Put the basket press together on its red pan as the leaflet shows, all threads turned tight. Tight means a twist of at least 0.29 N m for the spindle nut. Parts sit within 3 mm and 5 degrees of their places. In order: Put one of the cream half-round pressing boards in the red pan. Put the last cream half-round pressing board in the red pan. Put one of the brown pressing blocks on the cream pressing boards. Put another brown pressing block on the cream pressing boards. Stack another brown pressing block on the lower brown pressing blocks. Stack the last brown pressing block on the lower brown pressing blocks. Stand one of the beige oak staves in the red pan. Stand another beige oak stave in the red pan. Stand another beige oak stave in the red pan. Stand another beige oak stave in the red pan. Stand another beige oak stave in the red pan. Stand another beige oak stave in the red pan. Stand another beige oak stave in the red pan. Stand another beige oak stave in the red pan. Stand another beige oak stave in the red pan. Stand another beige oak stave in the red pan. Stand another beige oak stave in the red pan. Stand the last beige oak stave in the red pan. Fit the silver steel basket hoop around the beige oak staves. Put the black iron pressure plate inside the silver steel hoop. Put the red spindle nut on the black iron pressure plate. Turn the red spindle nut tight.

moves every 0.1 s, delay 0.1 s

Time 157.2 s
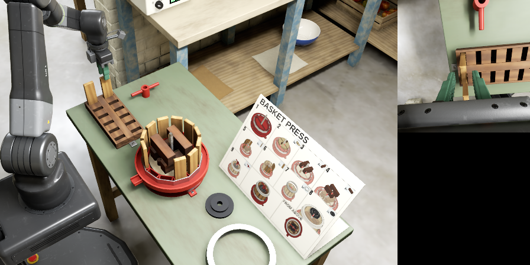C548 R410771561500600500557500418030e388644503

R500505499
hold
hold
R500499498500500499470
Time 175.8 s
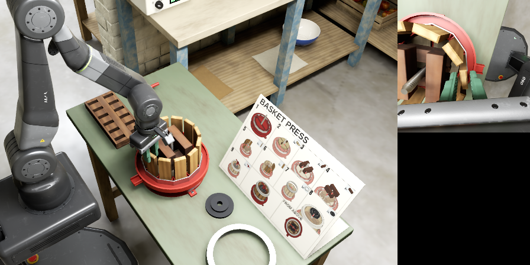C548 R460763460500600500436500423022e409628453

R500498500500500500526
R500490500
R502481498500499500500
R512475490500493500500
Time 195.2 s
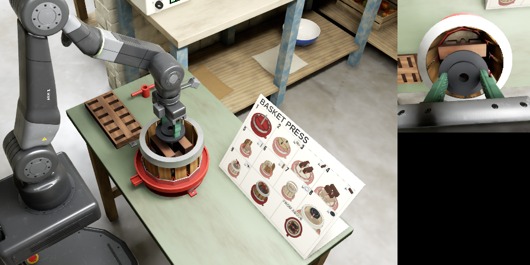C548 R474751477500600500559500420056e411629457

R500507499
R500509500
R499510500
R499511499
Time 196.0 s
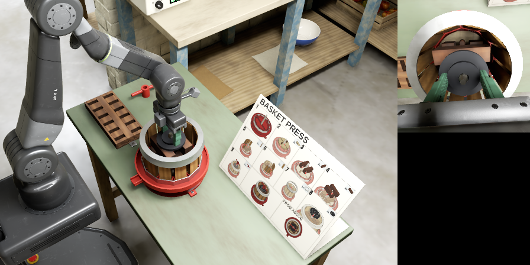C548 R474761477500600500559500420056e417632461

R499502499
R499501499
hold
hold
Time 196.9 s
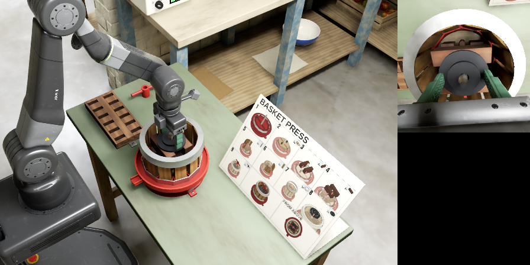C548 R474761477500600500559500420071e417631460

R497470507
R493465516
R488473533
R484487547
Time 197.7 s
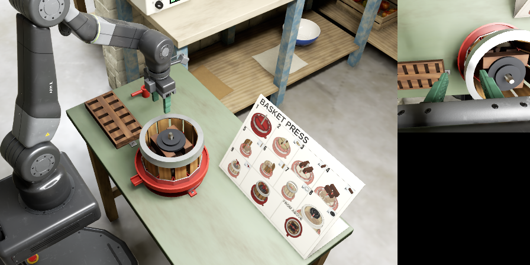C548 R464752509500600499559499419056e408631469

R483520553
R483521553
R482521553
R482520553501501500500
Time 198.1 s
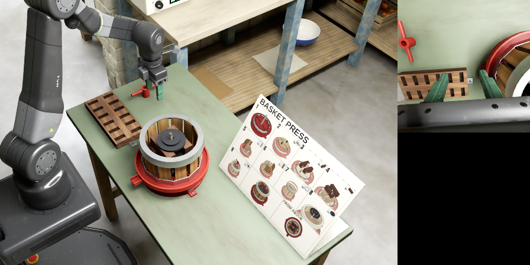C548 R457761532500600499559499419056e409638485

R483520552
R483521552
R483524551
R484527548
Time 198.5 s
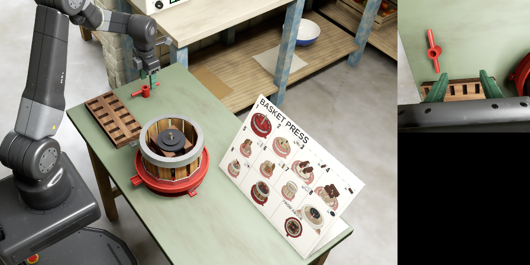C548 R449770555500600499558499419056e409648502

R487531540501501500500
R490532531
R493528518
R497522508
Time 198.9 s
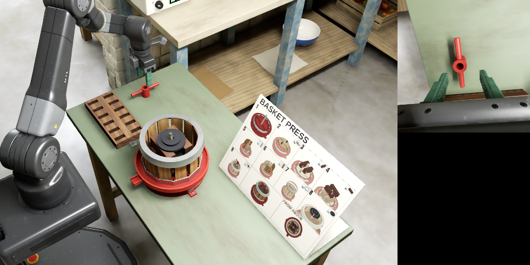C548 R445782569500600499557499418056e408657513

R499511502
R500503499
hold
hold
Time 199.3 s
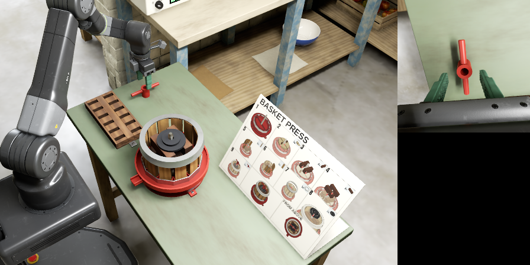C548 R445787570500600500557499418056e409661516

hold
hold
hold
R500498498
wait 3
R500503499
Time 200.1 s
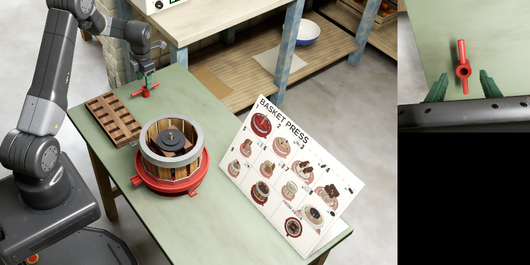C548 R445786570500600500557499418056e409661516

R500508499
R500513499500500501500
R500517499
R500518498
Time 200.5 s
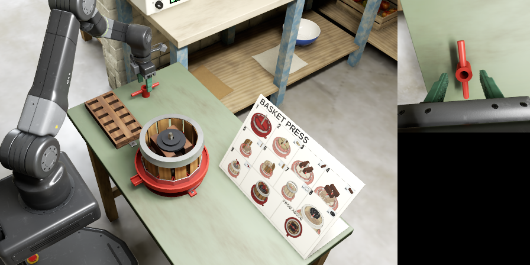C548 R445792570499600499557500418056e410665519

R499517498
R499513499
R500509499
R500504499
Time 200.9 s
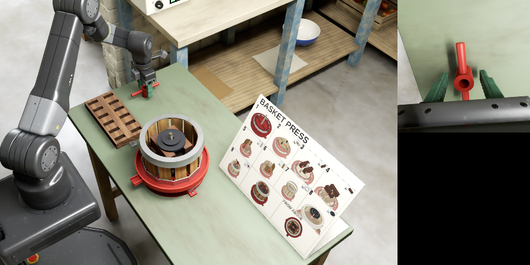C548 R445798570500600499557500418056e411668522

hold
hold
R500499499501500500460
R500499499501500500460
R500499498500500500460
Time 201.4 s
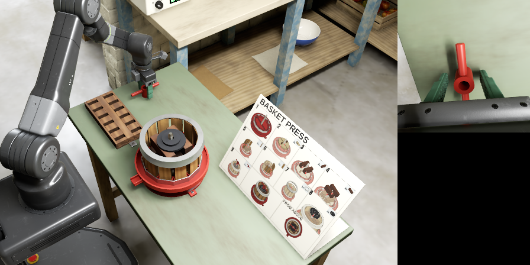C548 R445799570499600500557500418056e411668522

hold
R500499499500500500460
R500499499500500500469
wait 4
R500489499
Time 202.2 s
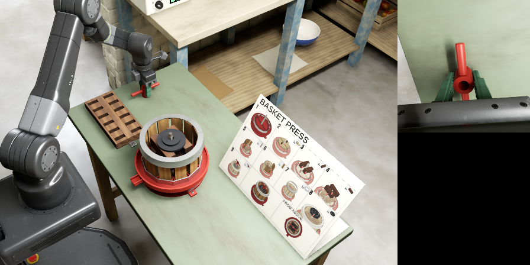C548 R445799570499600500557500418031e411668522

R500478499
R500464496500498500500
R502454491500495500500
R506447482501489500500
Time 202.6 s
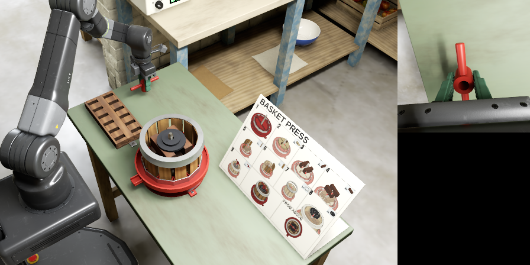C548 R445785568500600500560500420031e409660515

R509447471500483500500
R512454460500477500500
R515463452500472500500
R517472447500468500500
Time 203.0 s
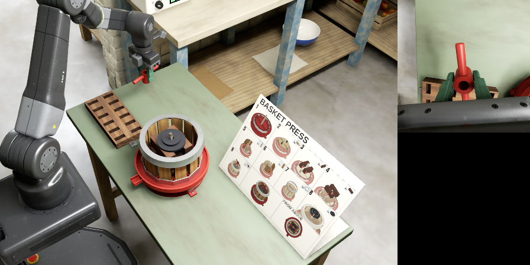C548 R450766552499600501583501444031e408645498

R518478444500466499500
R518481442499466499500
R519481441499465499500
R519482441500465500500
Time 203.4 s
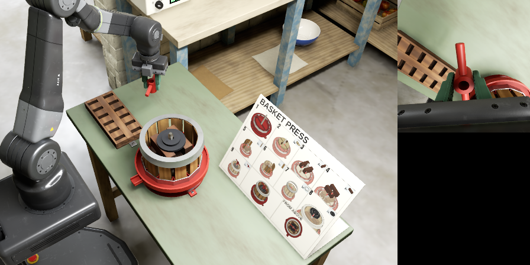C548 R458757528500600500600500493031e409636481

R518482441500465500500
R518482442500465500500
R518482442499465499500
R519483442499465499500
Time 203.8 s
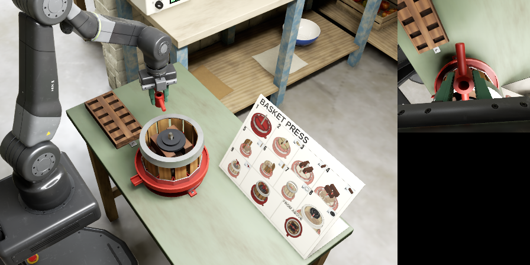C548 R466749503500600500590500544031e407630465

R518486443500466500500
R516492449500469500500
R513498458499474499500
R509505472499483499500
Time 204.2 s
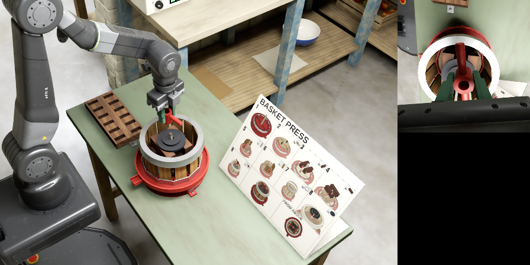C548 R473746481500600501561500579031e407628456

R505510485500491500500
R502508495
hold
hold
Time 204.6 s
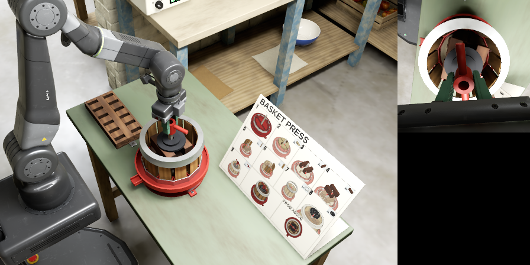C548 R475749477500600500555500584031e409628456

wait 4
R499499500
hold
hold
R499501500
R498504500499499499500
R499507500
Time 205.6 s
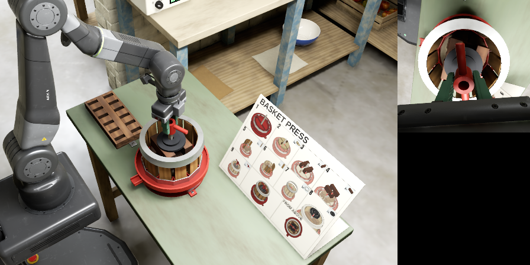C548 R474750478500600500555500584031e410629456

R499507500500500500500
R499506499
R499504499
R499502500
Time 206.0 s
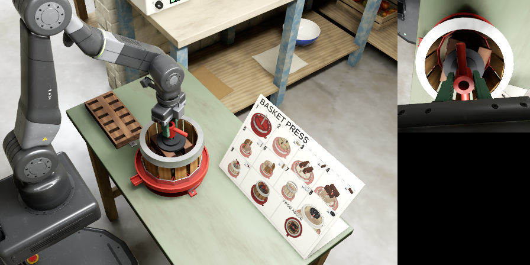C548 R474753478500600500554500584031e411629457

hold
hold
R499502500500508500500
R499502500500517500500
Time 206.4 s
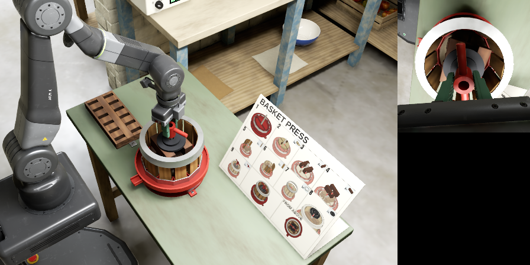C548 R474753478500600500558500582031e412629457

R499502500500527500500
R499502500500535500500
R499502500500539500500
R499502500500541500500
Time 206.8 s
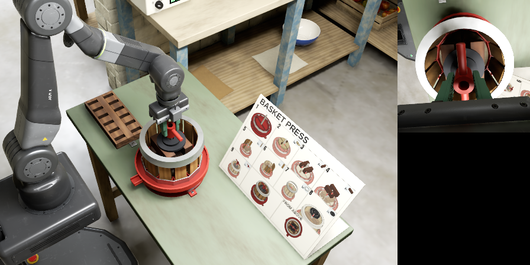C548 R474753478500600500589500546031e412629457

R499502500500542500500
R499502500500541500500
R499502500500541500500
R499502500500542500500
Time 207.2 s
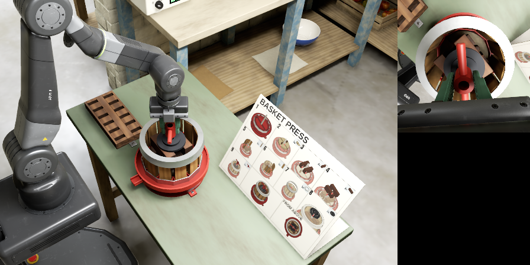C548 R474753478500600500599500486031e412629457

R499502499500542500500
R499502499500541500500
R499502499500540500500
R499502499500539500500
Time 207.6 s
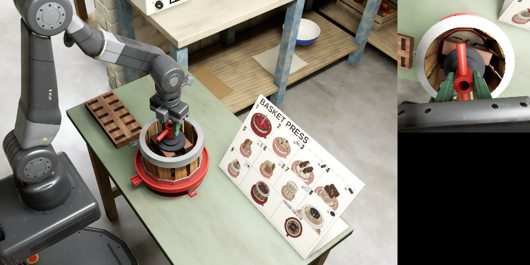C548 R475753478500600500573500432031e412629457

R499502499500531500500
R499502499500522500512
R499503500500512500500
hold
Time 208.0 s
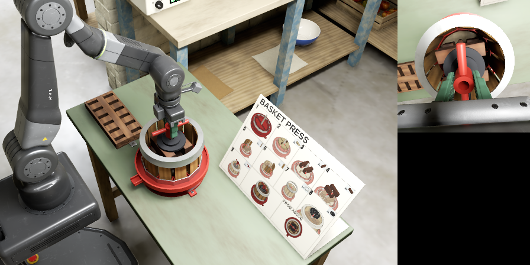C548 R475753478500600500546500411031e412629458

hold
hold
hold
R499499499
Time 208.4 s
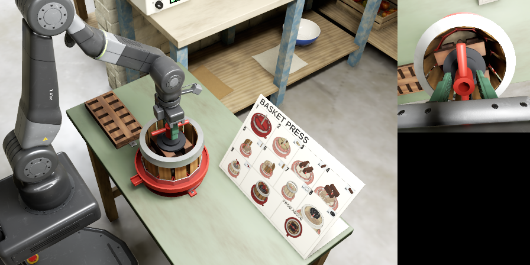C548 R475754478500600500546500411043e412630458

hold
hold
hold
R499496500
R499491500
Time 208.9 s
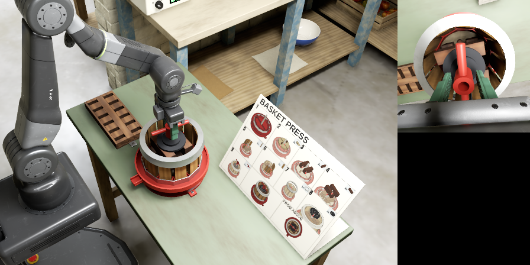C548 R474753477500600500546500411043e412629458

R499486500
R499483500500500500460
R499481500500500500460
R500482502500500500460
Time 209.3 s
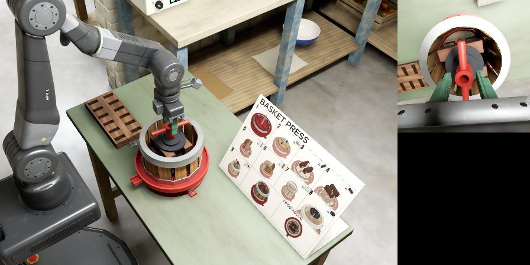C548 R474746478500600500546500411036e408628455

R500488509500500500464
R499494516
R499498519
R500500519
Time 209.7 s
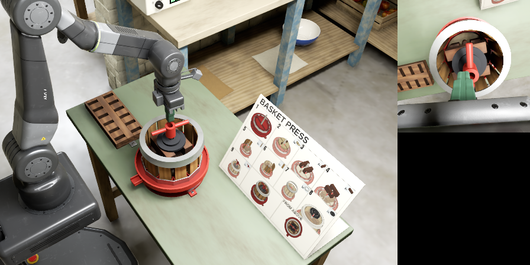C548 R475743483500600500546500411000e407628456

R499502518
R499505516
R500511510
R500515503
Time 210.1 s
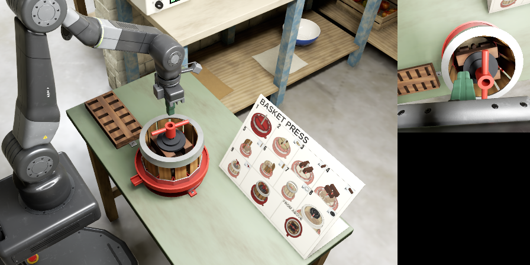C548 R475746490500600499546500411000e409629460

R499513499
R500510499
R507505498
R515501495
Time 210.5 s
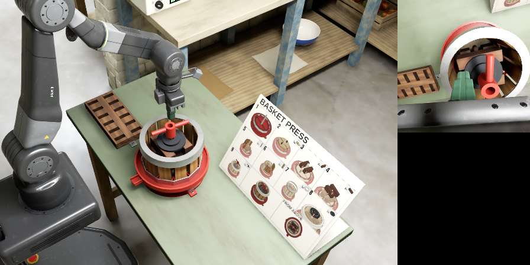C548 R476750490500600500546500411000e412630462

R523499486
R527500476
R519500465
R507500459
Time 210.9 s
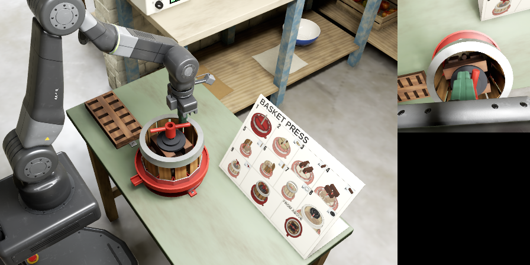C548 R486751480500600500546500411000e418632460

R490500460
R476499465
R464499478
R458500493
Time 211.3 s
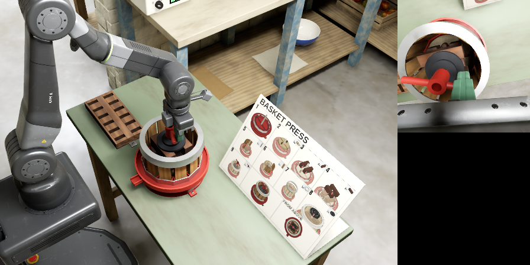C548 R477751466500600500546500411000e411628453

R459501510
R465500524500501500500
R478500535
R493500541
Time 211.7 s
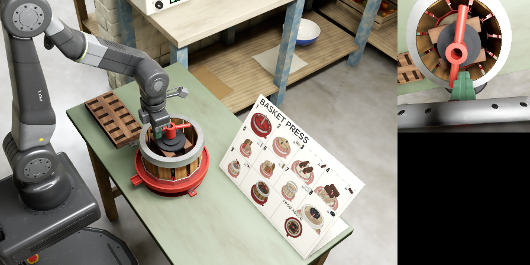C548 R463751475501600500545499411000e402626453

R511501540
R524501533
R535500520
R541500506
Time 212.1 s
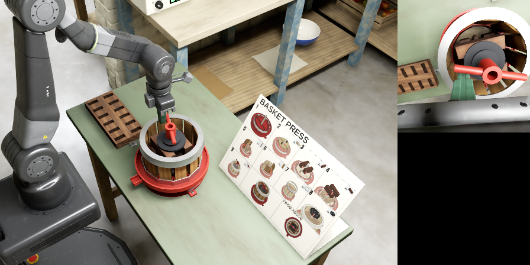C548 R472751489500600500545500411000e410630461

R539500489
R533500475
R519500464
R505500458
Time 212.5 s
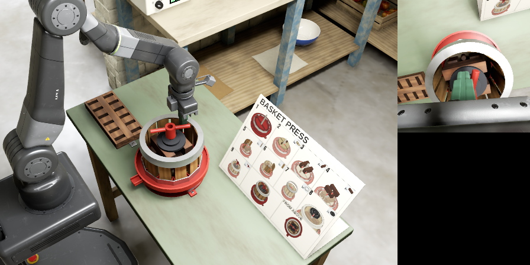C548 R486752480500600500545500411000e419632460

R487499460
R474500467
R463500480
R458500494
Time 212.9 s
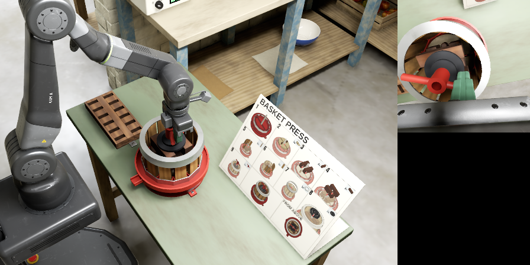C548 R477752466500600500545500411000e411628453

R460500512
R466500526
R480500536
R495500541
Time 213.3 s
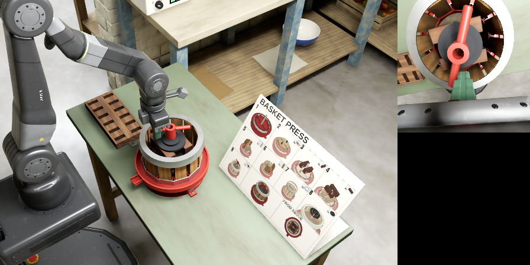C548 R463752475501600500545499411000e403626453

R512501539
R526501532
R536500519
R541500504
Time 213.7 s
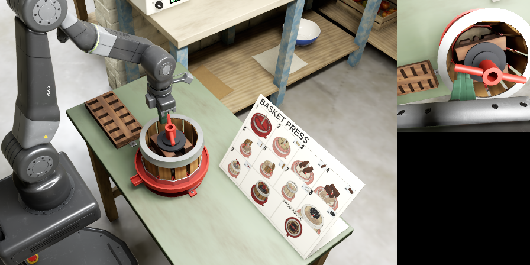C548 R473752489500600500545500411000e411630462

R539500486
R532500473
R517500463
R502500458
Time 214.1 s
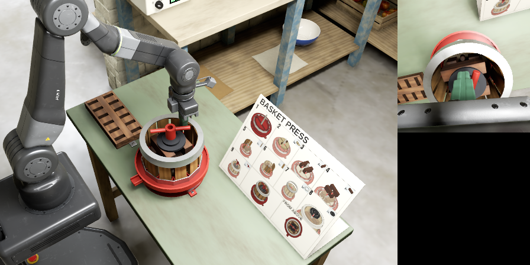C548 R486753479500600500545500411000e419632460

R485499460
R472500468
R462500482
R458500497
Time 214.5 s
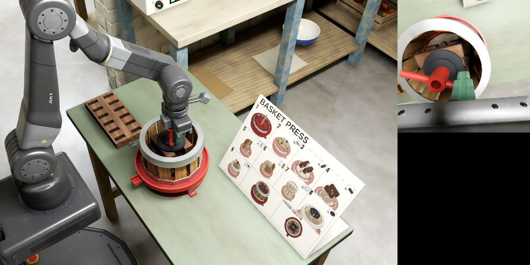C548 R476753466500600500545500411000e411628453

R460500514
R468500527
R482500537
R497500542
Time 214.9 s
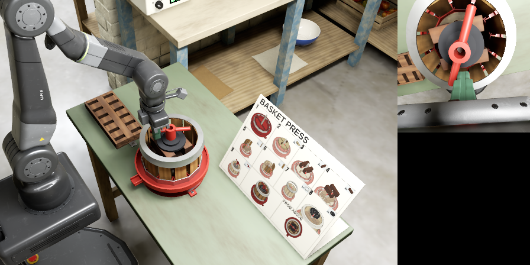C548 R463753476501600500545499411000e403627454

R515501539
R528501530
R537501516
R541500502
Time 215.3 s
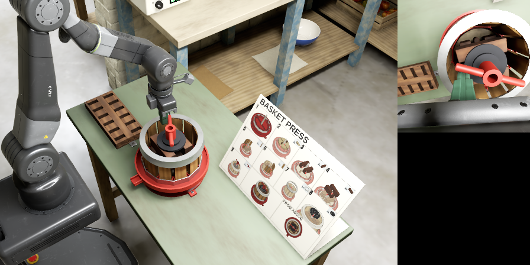C548 R473753489500600499545500411000e412630462

R538500485
R530500471
R515500461
R500499458
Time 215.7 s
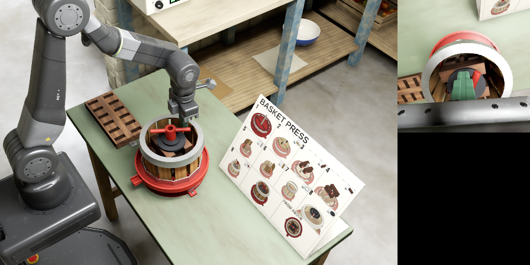C548 R486754479500600500545500411000e420633460

R483499461
R471500470
R461500484
R458500499
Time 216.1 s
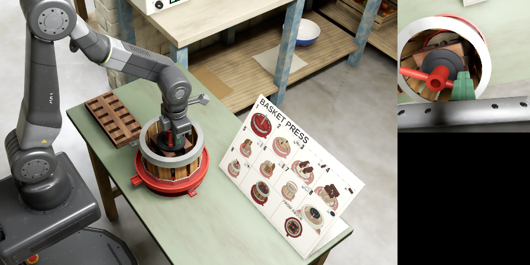C548 R478754466500600500545500411000e415630454

R462500514
R470500524
R481500527
R491500524
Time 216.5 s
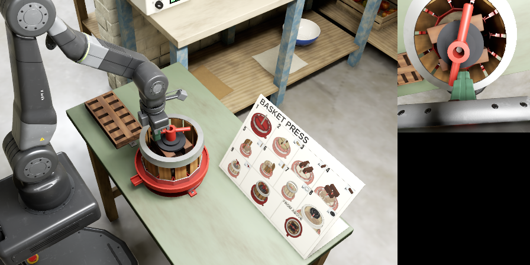C548 R462754474501600500545500411000e404627454

R498501518
R500500513
R501500507
hold
